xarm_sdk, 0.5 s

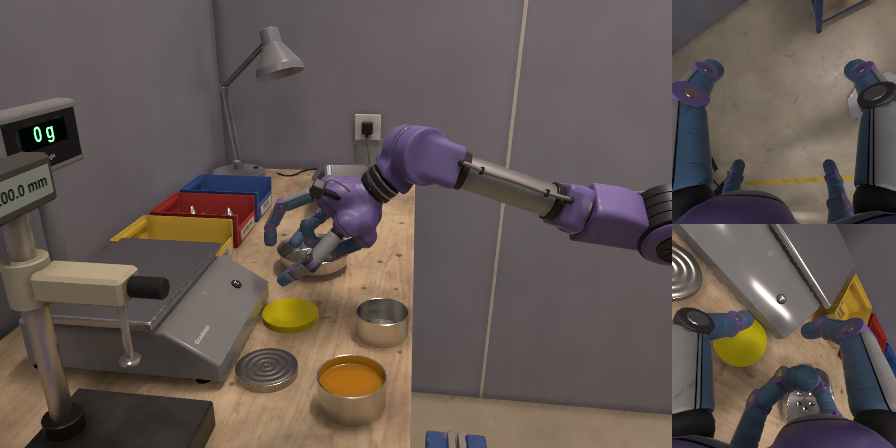R 821 -589 98, 72 -17 -67, -17 -98 7, 105, tips 0 -67 179, 45 0 179, 0 57 179, 26 0 113. L 461 412 299, 31 12 -94, 17 -98 -6, 195, tips 0 110 179, 110 0 179, 0 -110 179, -110 0 179. Camera 830 228 474, -9 -93 -37, -99 10 -1
right.set_servo_cartesian([821.4, -588.6, 97.6, 174.0, -47.3, -5.4])
right.set_gripper_position(455)
right.move_thumb(0.0, -67.1, 178.9)
right.move_index(44.9, 0.0, 179.0)
right.move_middle(0.0, 57.2, 178.9)
right.move_ring(25.6, 0.0, 113.4)
left.set_servo_cartesian([461.2, 412.0, 299.0, -176.2, -19.1, 8.7])
left.set_gripper_position(850)
left.move_thumb(0.0, 109.8, 178.8)
left.move_index(109.9, 0.0, 178.8)
left.move_middle(0.0, -109.9, 178.8)
left.move_ring(-109.9, 0.0, 178.8)

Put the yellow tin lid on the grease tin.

right.set_servo_cartesian([825.8, -555.8, 89.6, 179.2, -42.6, -7.8])
right.set_gripper_position(457)
right.move_index(45.2, 0.0, 178.9)
right.move_middle(0.0, 57.4, 179.1)
right.move_ring(25.5, 0.0, 113.3)
left.set_servo_cartesian([461.2, 411.9, 298.9, -176.3, -19.1, 8.7])
